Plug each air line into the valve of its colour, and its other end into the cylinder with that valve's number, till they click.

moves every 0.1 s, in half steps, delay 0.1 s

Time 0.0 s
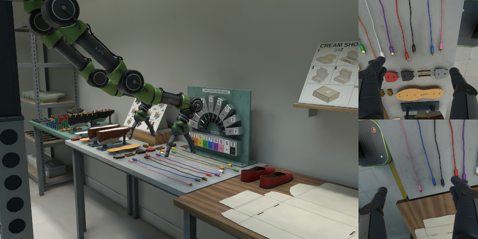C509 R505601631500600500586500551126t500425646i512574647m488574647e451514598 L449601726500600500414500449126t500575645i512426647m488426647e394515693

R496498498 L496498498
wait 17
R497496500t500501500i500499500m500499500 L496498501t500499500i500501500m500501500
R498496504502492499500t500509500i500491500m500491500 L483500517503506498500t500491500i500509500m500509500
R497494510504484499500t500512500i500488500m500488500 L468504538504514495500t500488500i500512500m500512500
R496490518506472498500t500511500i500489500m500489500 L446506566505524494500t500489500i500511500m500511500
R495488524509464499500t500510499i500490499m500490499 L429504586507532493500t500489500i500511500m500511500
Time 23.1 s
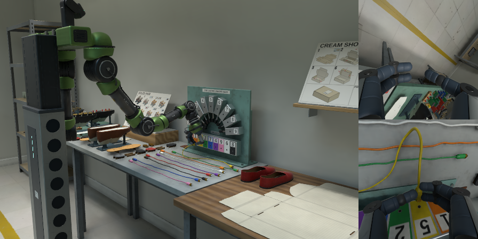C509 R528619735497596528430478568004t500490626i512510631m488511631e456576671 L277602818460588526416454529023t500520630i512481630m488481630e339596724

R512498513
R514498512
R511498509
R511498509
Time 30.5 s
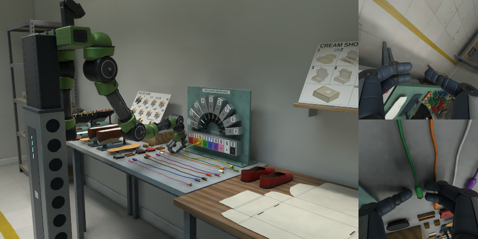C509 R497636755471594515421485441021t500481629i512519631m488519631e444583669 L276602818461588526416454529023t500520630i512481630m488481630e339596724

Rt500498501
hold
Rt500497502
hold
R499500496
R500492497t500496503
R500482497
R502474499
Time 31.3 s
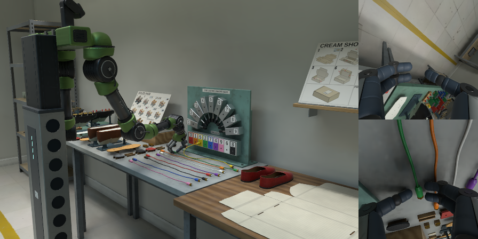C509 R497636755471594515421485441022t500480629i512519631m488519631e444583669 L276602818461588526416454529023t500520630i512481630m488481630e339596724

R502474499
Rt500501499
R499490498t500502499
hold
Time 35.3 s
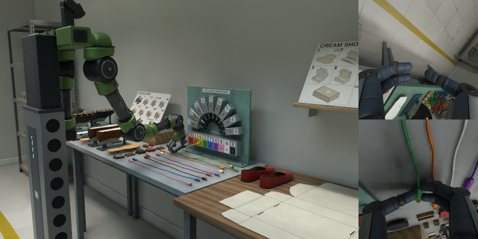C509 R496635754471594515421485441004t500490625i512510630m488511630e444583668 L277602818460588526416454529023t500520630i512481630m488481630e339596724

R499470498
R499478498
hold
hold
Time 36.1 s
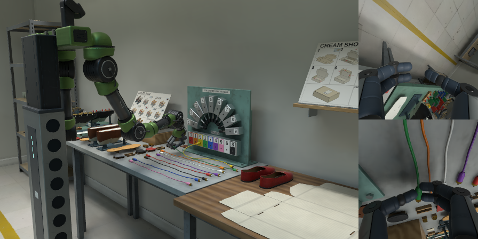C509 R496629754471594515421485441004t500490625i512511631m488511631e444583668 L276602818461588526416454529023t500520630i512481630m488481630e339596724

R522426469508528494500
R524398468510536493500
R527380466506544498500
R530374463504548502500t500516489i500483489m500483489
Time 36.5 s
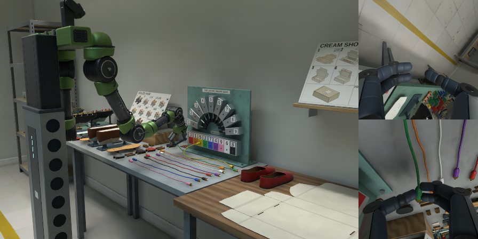C509 R499620751476594522414489450004t500490625i512511631m488511631e443585665 L276602818460588526416454529023t500520630i512481630m488481630e339596724

R534382461500550507500t500518486i500481487m500481487
R536394457497550510500t500520484i500479486m500479486
R539412455494550512500t500521483i500479485m500478485
R541426454495550514500t500521482m500478484
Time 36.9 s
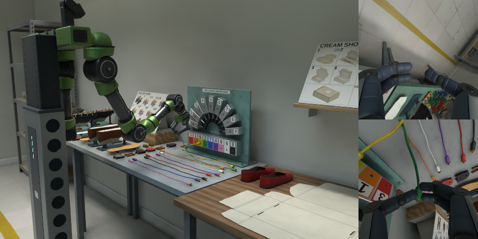C509 R505600745481594529403487478004t500490625i512510631m488511631e447582667 L276602818460588526416454529023t500520630i512481630m488481630e339596724

R543444450495550514500t500520484i500480486m500479485
R546462447495548514500t500518487i500482488m500481487
R549482445495548514500t500515490i500484490m500483490
R550500447495550514500
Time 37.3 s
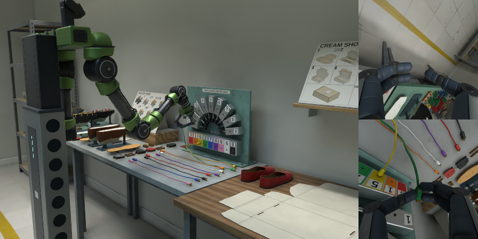C509 R511591738482593532402481502004t500490625i512510631m488511631e451580668 L277602818461588526416454529023t500520630i512481630m488481630e339596724

R549516448497550512500
R547530452497550512500
R546540454497550512500
R547550459497550512500
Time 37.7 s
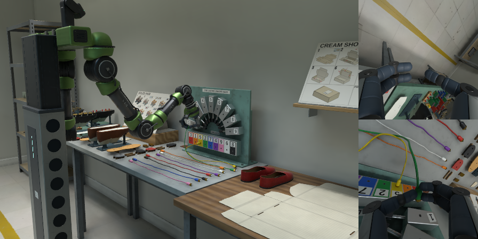C509 R520594729485592535409473532004t500490626i512510631m488511631e455579666 L277602818461588526416454529023t500520630i512481630m488481630e339596724

R549562465497550512500
R551574471497548512500
R552584480495544511500
R551590493497536510500
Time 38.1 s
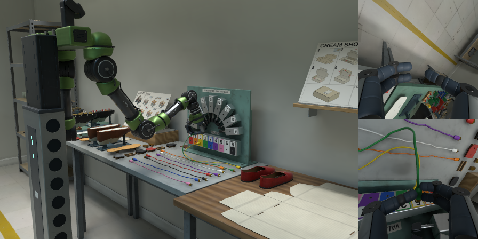C509 R527602725488592537422468553004t500490626i512510631m488511631e457579665 L277602818461588526416454529023t500520630i512481630m488481630e339596724

R543580508499524506500t500518487i500482488m500481487
R528564519t500520484i500480486m500480485
R515540521t500522482i500478485m500478484
R506524515
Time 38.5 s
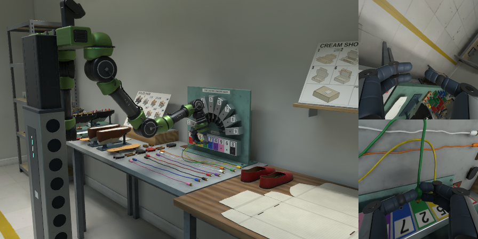C509 R534615725489592537433466565004t500490626i512510631m488511631e460576665 L277602818460588526416454529023t500520630i512481630m488481630e339596724

Rt500519485i500481487m500480486
Rt500517488i500483489m500482488
Rt500516490i500484490m500483490
Rm500483489
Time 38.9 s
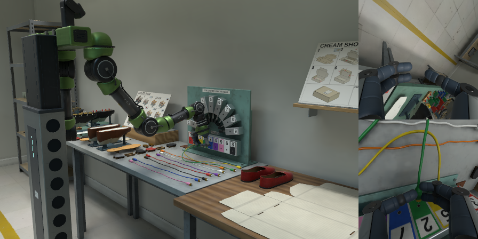C509 R535618727490592538433466566004t500490626i512510631m488511631e461575667 L277602818461588526416454529023t500520630i512481630m488481630e339596724

hold
hold
hold
R502498499
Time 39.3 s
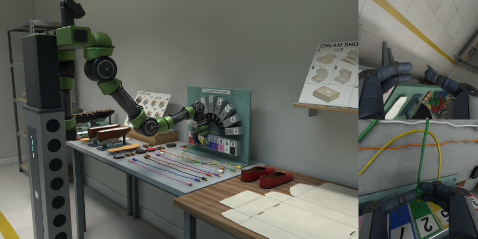C509 R535619727490592538433466566004t500490626i512510631m488511631e461575667 L277602818460588526416454529023t500520630i512481630m488481630e339596724

R504498502497498502500
R509498506495496504500
R511498509
R511498509
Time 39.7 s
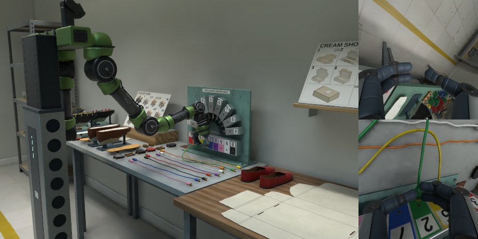C509 R536618728489592536433466566004t500490626i512510631m488511631e462574667 L277602818460588526416454529023t500520630i512481630m488481630e339596724

R511498509
R510498507
R510500507
R511500509
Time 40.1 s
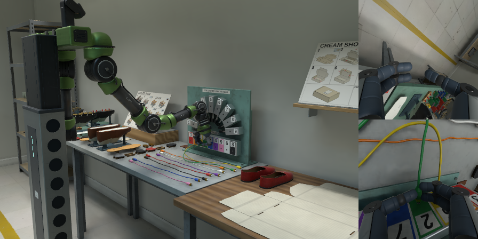C509 R538618730488593535432466565004t500490626i512510631m488511631e464572669 L277602818460588526416454529023t500520630i512481630m488481630e339596724

R513498511
R517498513t500518486i500482487m500481487
R521498515t500520484i500480485m500479485
R521500515t500522481i500478483m500477483
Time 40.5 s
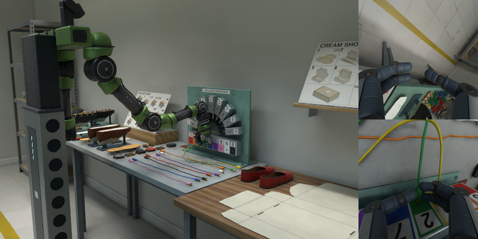C509 R539619731487593535432466565004t500490626i512510631m488511631e466570671 L276602817461588526416454529023t500520630i512481630m488481630e339596724

R519498513t500522482i500478484
hold
hold
hold
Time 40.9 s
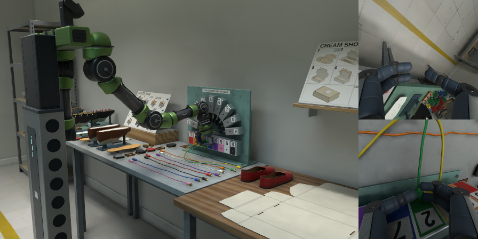C509 R540619731487593535432466565003t500490625i512510631m488511631e467568672 L276602817461588526416454529023t500520630i512481630m488481630e339596724

R507496503
R500496497
R498496497
R498496497
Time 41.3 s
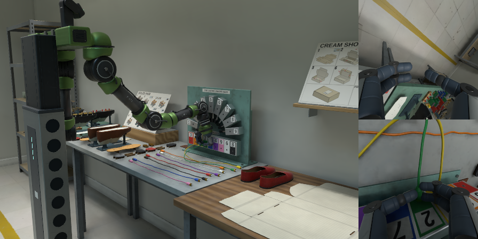C509 R540619731488593535432466565003t500490625i512510631m488511631e466569671 L276602818461588526416454529023t500520630i512481630m488481630e339596724

R499496498
R502496499
hold
hold
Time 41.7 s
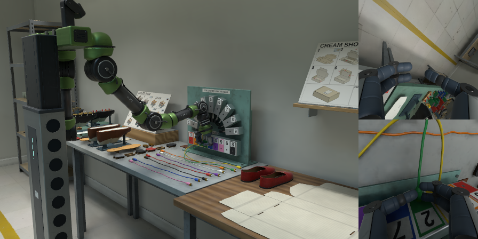C509 R540619731488593535432466565003t500490626i512510631m488511631e466570671 L277602818460588526416454529023t500520630i512481630m488481630e340596724

hold
Rt500521482m500477484
R500494497t500515489i500485489m500484489
Rt500502499i500498496m500497496
Rt500491503i500508499m500507499
R502492496t500489504i500509499m500509499
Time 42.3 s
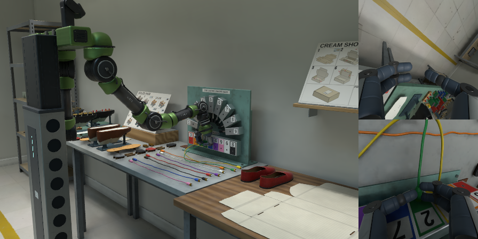C509 R540619731488593535432466565005t500490626i512511630m488512631e466569671 L277602818460588526416454529023t500520630i512481630m488481630e339596724

R502490496t500488504i500510500m500509500
R501480492t500494502i500505501m500504501
R501468484t500499501i500501501
R490456473500492500500t500501500
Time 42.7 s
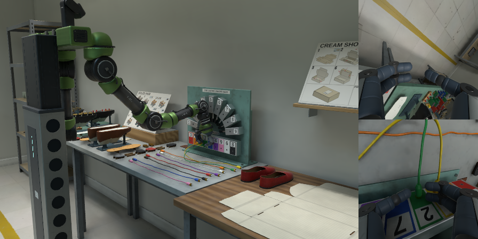C509 R540617731488593535432466565025t500478630i512520630m488520631e466569671 L277602818460588526416454529023t500520630i512481630m488481630e339596724

R474452464500482497500i500499500
R450458472502470496500
R429470487504462495500
R418484510505454494500
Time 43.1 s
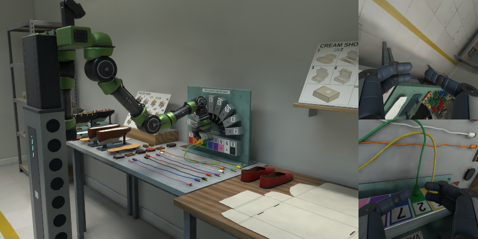C509 R534609726485593534424467556023t500479630i512520631m488520631e462574667 L277602817460588526416454529023t500520630i512481630m488481630e339596724

R414496525505452494500
R417504532505450494500
R421510537505450494500
R423514541505450494500
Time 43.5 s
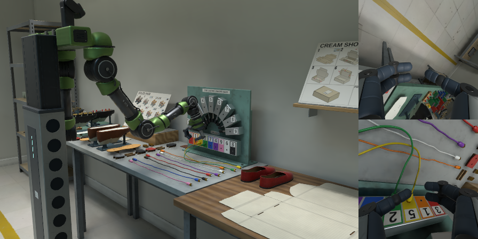C509 R521609731480593532411469533023t500479630i512520631m488520631e454580666 L276602818460588526416454529023t500520630i512481630m488481630e339596724

R426516544505450494500
R427516545505450494500
R426518548505450494500
R426518551504450492500
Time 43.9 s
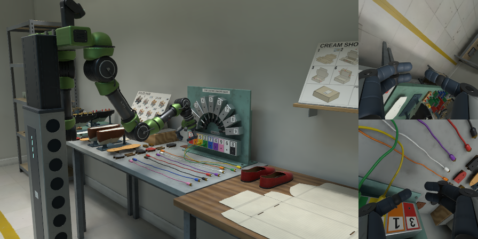C509 R511612737475593528405472509023t500479630i512520631m488520631e450582666 L277602818460588526416454529023t500520630i512481630m488481630e339596724

R427520553504450492500
R427522553505450494500
R427522553505450494500
R429522551505450494500
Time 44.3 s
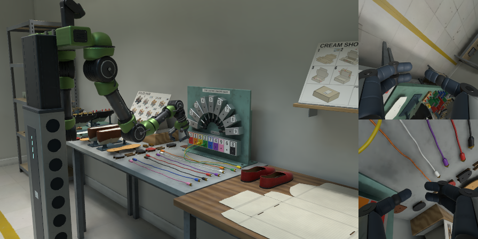C509 R499615746472593523405476482023t500479630i512520631m488520631e445583667 L276602818460588526416454529023t500520630i512481630m488481630e339596724

R427522550505452494500
R429522549505452494500
R429522549505452494500
R436524544505454494500
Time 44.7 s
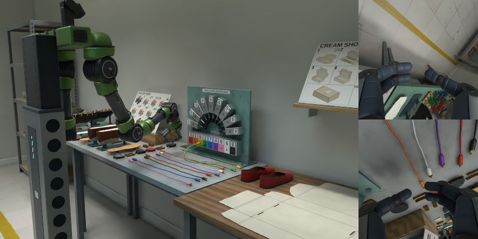C509 R486619755470594516414480453023t500479630i512520631m488520631e440584669 L276602818461588526416454529023t500520630i512481630m488481630e339596724

R442524539505456494500
R460528526506462495500
R478532514505470496500
R491528501
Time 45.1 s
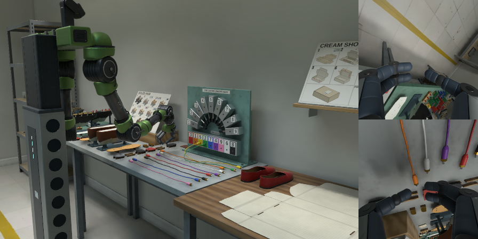C509 R479623760469594512424484436023t500479630i512520631m488520631e438584670 L276602818461588526416454529023t500520630i512481630m488481630e339596724

R498522497
hold
hold
hold
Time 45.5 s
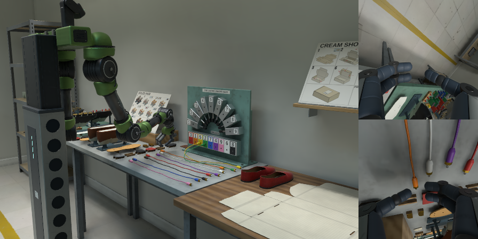C509 R478627761469594511428485432023t500479630i512520631m488520631e438584670 L277602818461588526416454529023t500520630i512481630m488481630e339596724

hold
R495512506
R489526515
R486538518
R489540515
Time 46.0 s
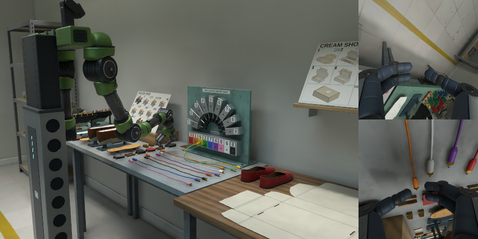C509 R478629762469594511428485432023t500479630i512520631m488520631e438584670 L276602818461588526416454529023t500520630i512481630m488481630e339596724

R493536507
R498528504
R505516504
R511506509
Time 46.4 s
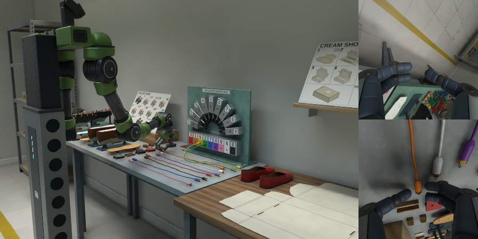C509 R476635764469594511428484432023t500479630i512520631m488520631e437584671 L276602818461588526416454529023t500520630i512481630m488481630e339596724

R517500513
R518498512
R517498503
R513500491
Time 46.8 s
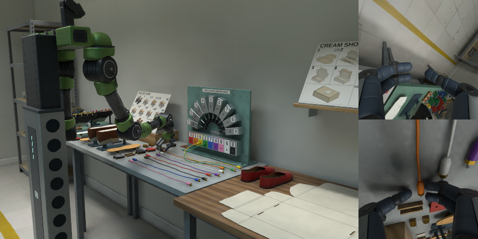C509 R479635766469594511428485432023t500480629i512520631m488520631e439582673 L276602818461588526416454529023t500520630i512481630m488481630e339596724

R511504485
R509508486
hold
hold
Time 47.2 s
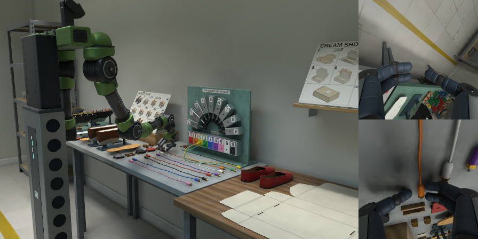C509 R481636765469594512428485432022t500480629i512520631m488520631e439582673 L276602818461588526416454529023t500520630i512481630m488481630e339596724

hold
R499506496t500502501i500496500m500495500
R499506496t500503501i500495500
Rt500503501i500495500m500495500
Rt500503501i500495500m500494500
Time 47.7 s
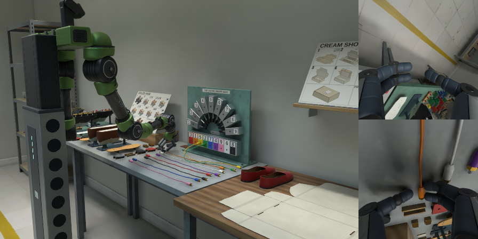C509 R481636765470595512428485432015t500484628i512516631m488516631e440582673 L276602818461588526416454529023t500520630i512481630m488481630e339596724

Rt500503501i500495500m500500499
Rt500503501i500495500m500501500
Rt500504501i500495500
Rt500503498i500496498m500495498
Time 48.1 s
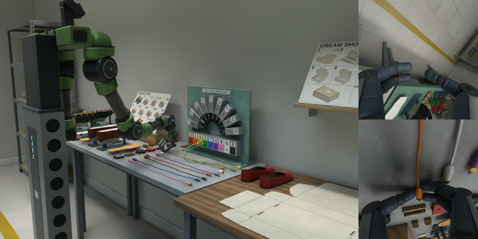C509 R481636764470595512428485432009t500487628i512512631m488514630e440582673 L276602818461588526416454529023t500520630i512481630m488481630e340596724

R498502497t500513490i500488493m500486493
R498500497t500521480i500481486m500479487
R498492497t500523479i500479485m500478485
R499484498t500521483i500479486
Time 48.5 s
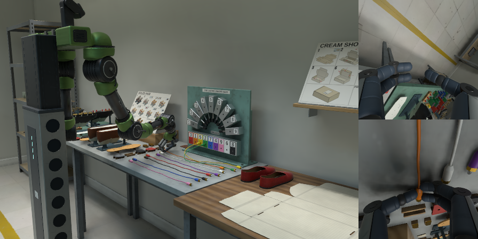C509 R481636764469595511428485432004t500491625i512511630m488512630e440582673 L276602818461588526416454529023t500520630i512481630m488481630e339596724

R499472498t500518486i500481488m500480487
R499464498t500515490i500484491m500483490
R499464498t500514491i500485491m500484491
R499468498
